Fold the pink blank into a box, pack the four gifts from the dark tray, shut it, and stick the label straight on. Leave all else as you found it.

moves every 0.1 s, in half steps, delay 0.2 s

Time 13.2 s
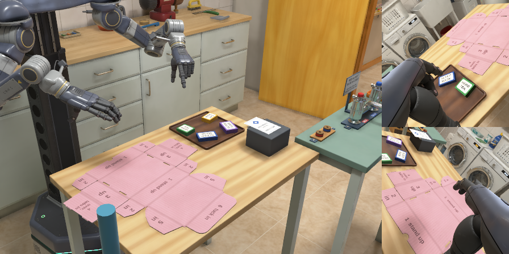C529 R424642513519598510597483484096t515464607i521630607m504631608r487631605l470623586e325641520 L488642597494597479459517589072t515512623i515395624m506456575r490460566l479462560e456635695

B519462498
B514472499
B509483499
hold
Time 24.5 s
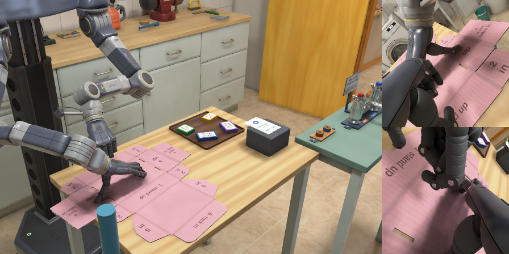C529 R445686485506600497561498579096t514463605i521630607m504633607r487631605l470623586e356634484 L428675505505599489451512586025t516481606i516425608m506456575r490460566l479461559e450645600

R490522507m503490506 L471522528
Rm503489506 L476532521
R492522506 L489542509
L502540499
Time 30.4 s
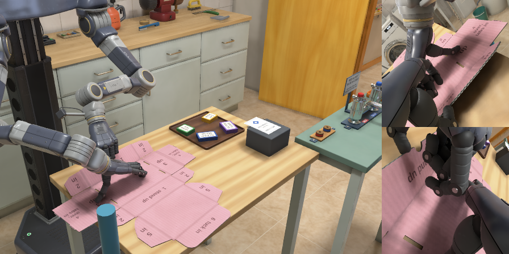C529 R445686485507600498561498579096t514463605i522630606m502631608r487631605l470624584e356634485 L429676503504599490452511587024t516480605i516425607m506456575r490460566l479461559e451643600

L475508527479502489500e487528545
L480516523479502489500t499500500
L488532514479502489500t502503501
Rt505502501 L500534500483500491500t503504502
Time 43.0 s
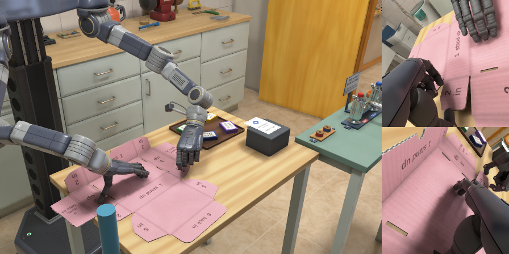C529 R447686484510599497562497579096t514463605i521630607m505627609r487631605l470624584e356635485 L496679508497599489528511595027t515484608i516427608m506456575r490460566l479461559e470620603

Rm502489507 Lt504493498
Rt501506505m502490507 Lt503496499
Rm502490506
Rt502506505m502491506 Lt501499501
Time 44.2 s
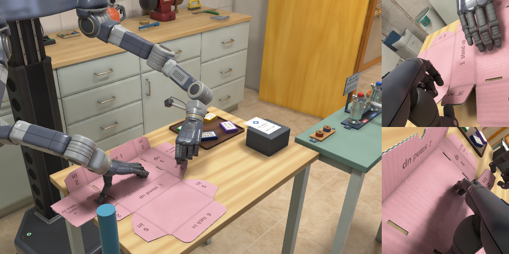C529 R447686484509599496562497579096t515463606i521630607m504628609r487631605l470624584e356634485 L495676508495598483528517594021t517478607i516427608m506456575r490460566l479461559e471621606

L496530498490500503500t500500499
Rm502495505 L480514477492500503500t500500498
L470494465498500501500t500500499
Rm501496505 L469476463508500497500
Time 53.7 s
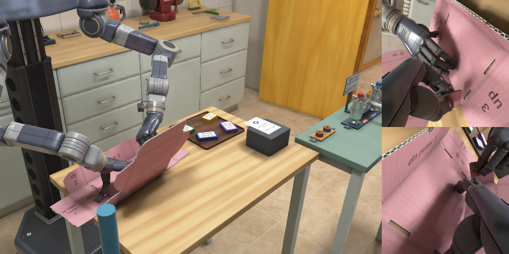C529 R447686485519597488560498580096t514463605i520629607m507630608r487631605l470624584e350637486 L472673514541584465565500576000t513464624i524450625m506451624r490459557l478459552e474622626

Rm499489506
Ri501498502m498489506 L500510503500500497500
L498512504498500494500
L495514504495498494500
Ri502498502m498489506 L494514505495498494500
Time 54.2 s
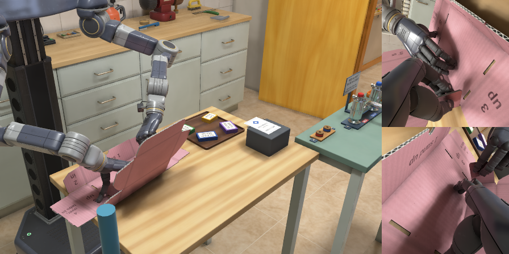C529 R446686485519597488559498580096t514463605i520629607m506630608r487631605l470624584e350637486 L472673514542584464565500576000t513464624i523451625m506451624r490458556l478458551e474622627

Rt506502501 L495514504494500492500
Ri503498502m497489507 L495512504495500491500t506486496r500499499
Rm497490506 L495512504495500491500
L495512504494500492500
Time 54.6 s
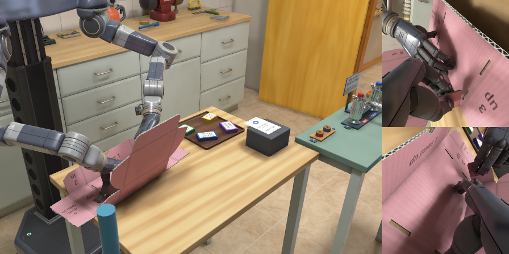C529 R446686485519597488559498581096t514463605i519630607m506630608r487631605l470624584e350637486 L471674514547579460565500576000t513464624i523451625m506451624r490458556l478458551e472625629

Ri504498501 L495512504495500494500
Rm496490506 L495512504497500492500
L495514504495500491500
R494528499 L496514505494500492500
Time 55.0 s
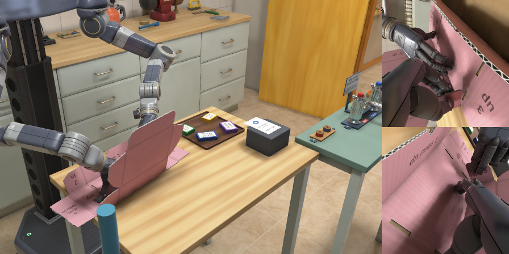C529 R446686485519597488559498581096t514463605i520630607m506630608r487631605l470624584e350637486 L471675515552573456565500576000t513464624i523450625m506451624r490457556l478458551e470628632

Ri504498502 L496514505494500492500
R494528499495504506500 L497514502494500492500t507486495m500504498
L497514502494498492500
Ri503497502 L498514504497498492500
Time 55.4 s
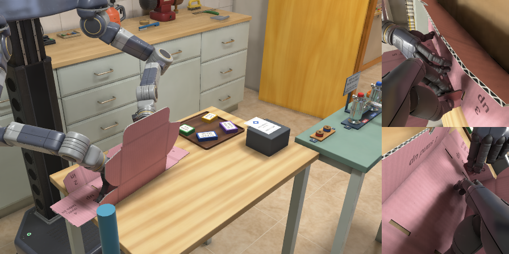C529 R446686485519597488559498580096t514463605i521630607m502629608r487631605l470624584e350637486 L470676516557567452565499576000t513464624i523450625m506451624r490457556l478458551e467634635

Rt505501501m501492505 L500510503498500494500
Rm502492505 L498508501
Rm503493505
Ri502497503
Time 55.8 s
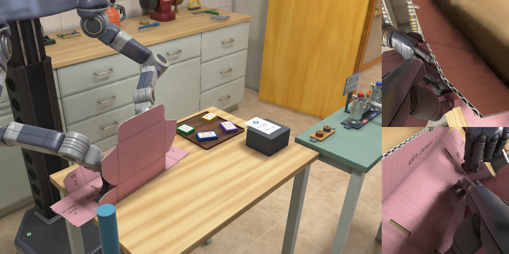C529 R447686485520597487560498580096t514463605i522630606m501629609r487631605l470624584e350638486 L469677516561561449565499576000t514464624i524450625m506451624r490457556l478458551e462639637

Rm504493505 Lt506485495i498508497m500506498
Ri501496503m504494505 L498506497504492505500t507472488i496515494m499512494r500500501l500500501
Rm504494504 L494506492506486508500t509460477i493522489m498518489
Rm505494504 L493506490507482510500t510458474i494522487m498519487
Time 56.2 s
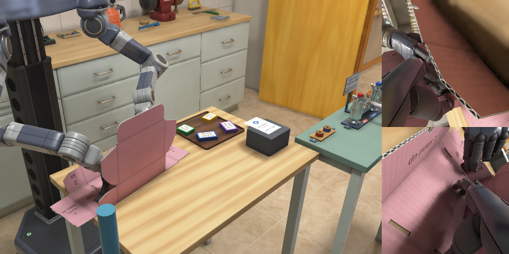C529 R447686484520597488560498580096t514463605i522630607m501629609r487631605l470624584e350638486 L469677516561561449564499576000t514464624i524450625m506451625r490457556l478458551e462639637

Rm505495504 L494506489507480510500t510457474i495523487m498520487l500500499
Ri500496503 L493506490507480510500i493522488r500500499e481520469
Rm506495503 L493506490509480511500e486514468
L493506488509480511500e486514465
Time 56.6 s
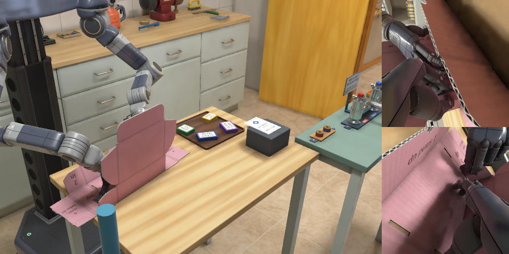C529 R447686484520597488561498580096t514463605i522630607m502629609r487631605l470624584e350638486 L468677514563567460554500584000t515463624i524451625m506452624r490457557l478458551e457645633

Rm506496503 L492508486506480511500
Ri499496503 L492510486506480511500
Rm507496503 L492510486506482511500
Rt505501501i499495503 L493516488506486511500
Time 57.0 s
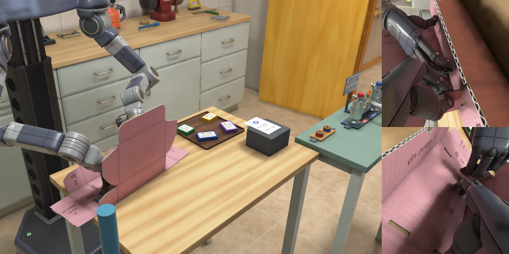C529 R447686484520597487561498579096t514463605i522630607m502629609r487631605l470624584e350638486 L468676512563572472541500591000t515463624i524451625m506452624r490457556l478458551e454648626

Rm507497503 L493524490505488509500m498518489
Ri498495503m508497502 L495530494
L496536498
Rm508497502 L497534500504498505500
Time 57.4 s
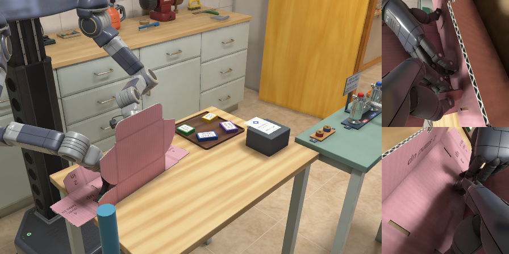C529 R447686484520597487561498579096t514463605i522630607m502629609r487631605l470624584e350638486 L467677510563575479531500595000t515463624i524450625m506453624r490457556l478458551e452649620

Rt505501500l499501498 Lt506458475m498518488
hold
Rl499502497 L500532500
Rl499502497
R494512499i500495504m506496503
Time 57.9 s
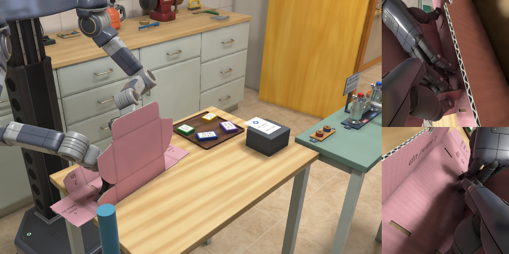C529 R446686485520597487561498580096t513463605i521630606m505631608r487631605l470624585e350638486 L467678509563575479530501595000t514464624i524451625m506454623r490457556l478458551e451650620

R494492502t506500500l499501498
R496474501
R497460500t501499500i501498501m502498501
R486448498505506506500t498499500i500503498m496502498
R470442500515516509500t497500500i499504497m495504497e478480484
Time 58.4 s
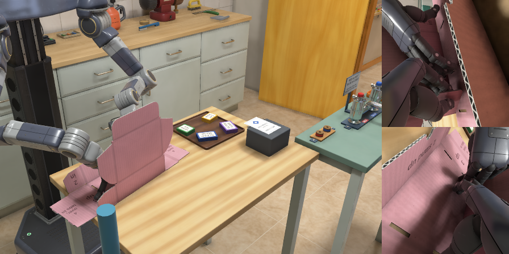C529 R445684485517598486561501579096t518464606i521626610m509627611r487631605l470623586e350637485 L467678509563575479530501595000t514464624i524451625m506454623r490457556l478458551e451650620

R454440495521526511500
R442448487528532514500m497504497
R440464471529540511500m499501499
R443484458526546508500
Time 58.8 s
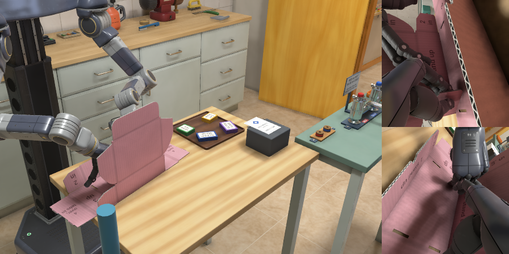C529 R439671485510599494569498572096t516464606i521629608m505630609r487631605l470623586e345633483 L467678509563575479530501595000t514464624i524451625m506454623r490457556l478458551e451650620

R445496449524548504500m500499501e444516516
R450500448521548504500e448514518
R468502464515532503500
Rl500501498
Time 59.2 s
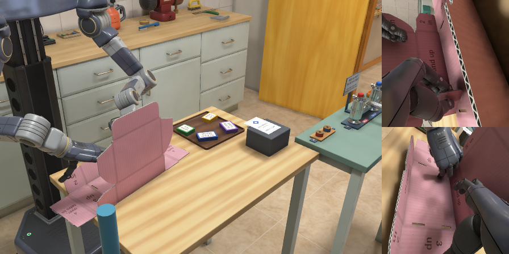C529 R426666477506599512589490544096t515464606i521629607m504631608r487631605l470623586e333636485 L467678509563575480530501595000t514464624i524451625m506454623r490457556l478458551e451650620

R500502497
R502502499498500501500l499503496
Rl499503496
Rl499501498
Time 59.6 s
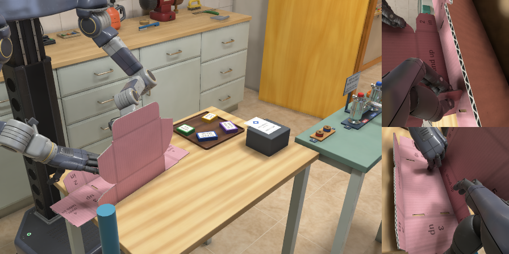C529 R421666473506598518595488530096t515464606i521629607m504630608r487631605l470622587e329637487 L467678509563575480530501595000t514464624i524451625m506454623r490457556l478458551e451650620

Rt500501502i501498502
Rt501507507i502492508m501495505r500485507l499500500
Rt500515513i503487512m502487511r500444507l502470517
Rt501519513i502481513m502480514r502417478l507432508
Rt500517510i501487508m501483511r502433459l509423477
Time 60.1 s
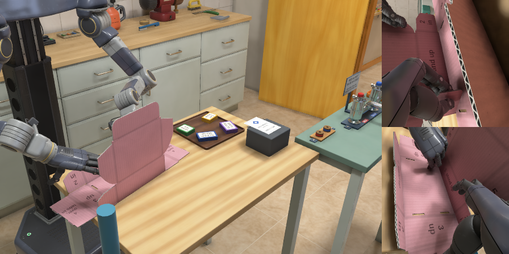C529 R421666473506598517595489530096t516466609i522627610m504629610r487627607l470621588e329637487 L467678509563575480530501595000t514464624i524451625m506454623r490457556l478458551e451650620

Ri500489505m501489506r503469459l506452458
Rt499505502r501493479l503485469
hold
Rt499502501i500495502m500496501r500500497l500501494
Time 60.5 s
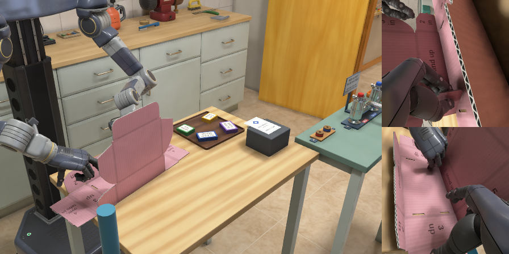C529 R421666473506598517595489530096t516486623i524609623m506609624r489541575l478540575e329637487 L467678509563575480530501595000t514464624i524451625m506454623r490457556l478458551e451650620

R495504491507514500500t500510501i500485501m500488500
R489508483514530499500t500516501m500487500
R486510478517536499500t500513501i500490499m500488500
R486510478519538498500i500491499m500488500
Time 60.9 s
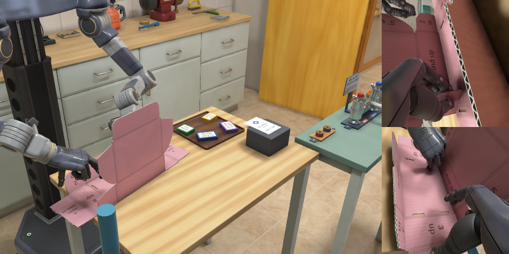C529 R421666472507598519596488526095t515490624i523599626m506602625r490540567l479539561e328638488 L467678509563575480530501595000t514464624i524451625m506454623r490457556l478458551e451650620

R486512478519538498500i500495500m500490500
R487514477516538498500t500502498i500495500m500495500e478520527
R492518473516542495500t500504499i500499500m500499500e480522530
R496524468518548494500t500502500i500496500m500497500r500500499l500500499
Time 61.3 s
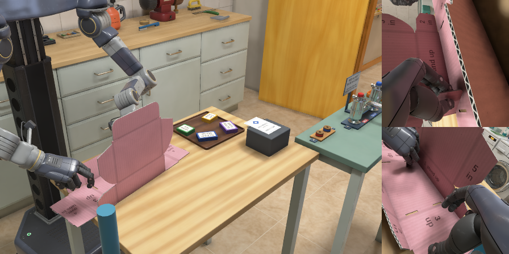C529 R418668468515594529599485496066t515504625i523585625m506586625r490540567l478540560e324643494 L467678509563575480530501595000t514464624i524451625m506454623r490457556l478458551e451650620

R505532461518554491500i500499500m500499500
R516536455517556489500t500502500i500499500
R536532452511544491500t500508500i500497500m500498500r500500499l501500499
R559522452506526495500t500504500i500501500m500500501r500500501l501499500
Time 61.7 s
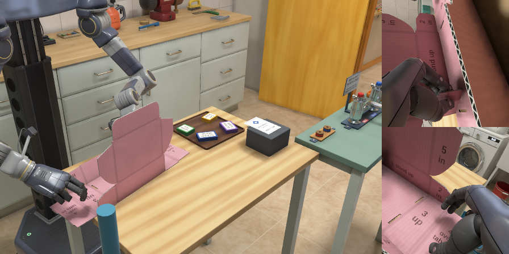C529 R417673461532589533590484459061t515507625i523582625m506583625r490540566l478540559e321649502 L467678509563575480530501595000t514464624i524451625m506454623r490457556l478458551e451650620

R571514483499510496500m500501500r500500501e533492474
R567508524494502492500m500501500l500500501e523504500
R528502556490500490500
R486498574489500489500
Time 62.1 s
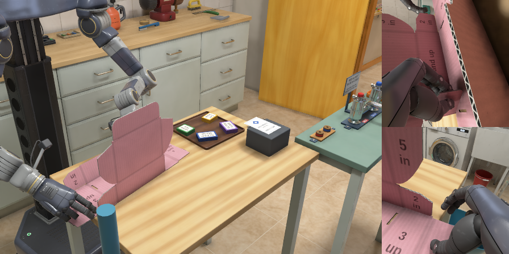C529 R429678453543585530577482439056t515512625i523582625m506583626r490540566l479539559e327651501 L467678509563575480530501595000t514464624i524451625m506454623r490457556l478458551e451650620

R475494580488500484500
R491494583487500483500
R524494577488498484500i501498501
R556494566490498487500e524516554
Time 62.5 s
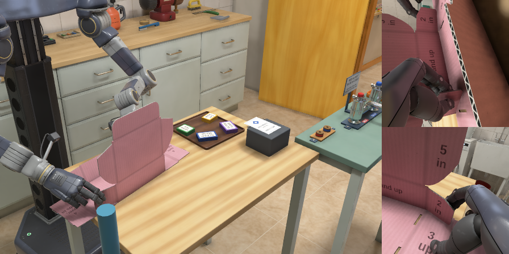C529 R430678467552583523574470440058t515511625i523584625m506583625r490540566l479539560e326659519 L467678509563575480530501595000t514464624i524451625m506454623r490457556l478458551e451650620

R569500553495496494500i502500501e512502499
R562502528i504502500
R509504495505498506500
R450504478514498515500
